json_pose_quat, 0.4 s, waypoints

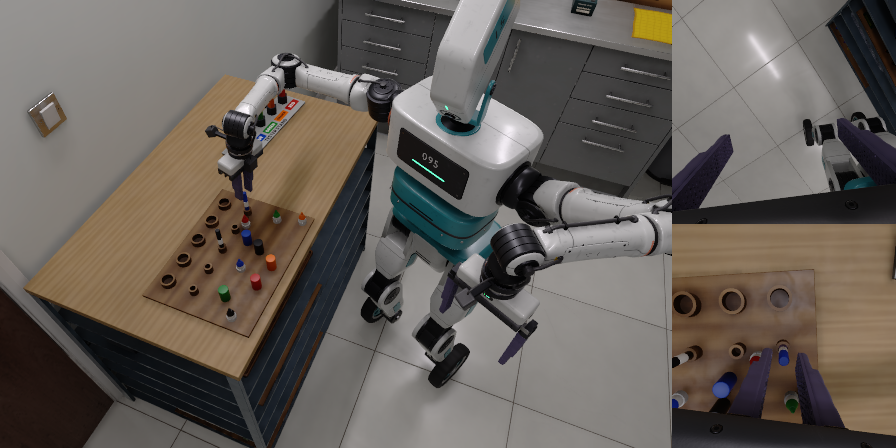R 417 -420 108, 2 -10 -99, -97 -24 1, 29. L 388 327 308, 0 0 -100, 0 -100 0, 128. Base. Camera 865 448 1129, -43 -46 -78, -74 67 1
{"right": {"position": [0.417, -0.420, 0.108], "rotation": [0.035, 0.787, -0.615, 0.041], "gripper": 0.029}, "left": {"position": [0.388, 0.327, 0.308], "rotation": [0.000, -1.000, 0.000, 0.000], "gripper": 0.128}, "base": [0.000, 0.000, 0.000]}

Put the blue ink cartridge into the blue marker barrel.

{"right": {"position": [0.417, -0.420, 0.103], "gripper": 0.000}}
